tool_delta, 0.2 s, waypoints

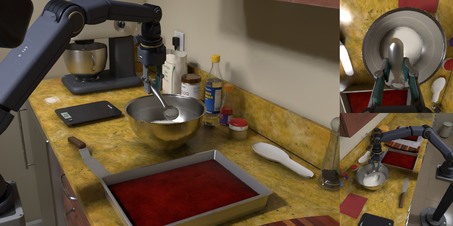R -49 366 1126, 2 98 19, 85 -11 51, 26. Camera 563, 0 37 93, 100 -1 0

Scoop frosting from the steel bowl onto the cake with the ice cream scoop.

R468487459494506510474
